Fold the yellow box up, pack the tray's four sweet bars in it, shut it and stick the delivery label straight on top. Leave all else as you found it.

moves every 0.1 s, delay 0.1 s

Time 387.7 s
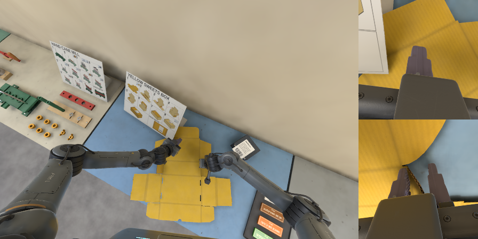C569 R539733265492600505600508498030e604638218 L503721299548571552576495436000e405629260

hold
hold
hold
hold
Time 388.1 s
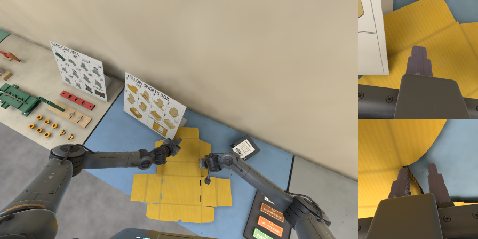C569 R540733265492600505600508498030e604638218 L503721299548571552576495436000e405629260

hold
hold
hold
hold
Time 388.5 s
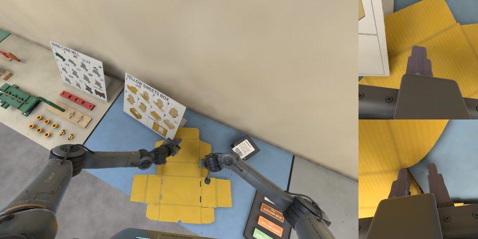C569 R540733265492600505600508498030e604638218 L503721299548571552576495436000e405629260

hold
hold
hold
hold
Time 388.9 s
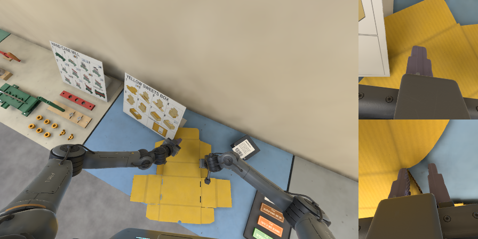C569 R539733265492600505600508498030e604638218 L503721299548571552576495436000e405629260

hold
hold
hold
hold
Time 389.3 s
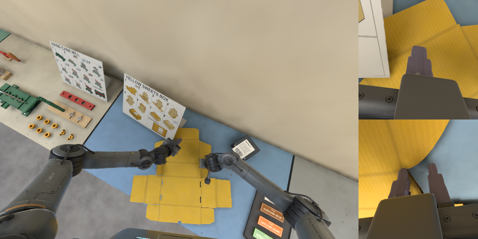C569 R539733265492600505600508498030e604638218 L503721299548571552576495436000e405629260

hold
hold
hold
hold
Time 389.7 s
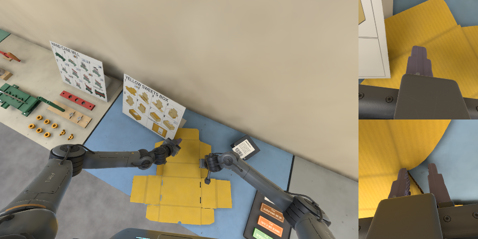C569 R540733265492600505600508498030e604638218 L503721299548571552576495436000e405629260

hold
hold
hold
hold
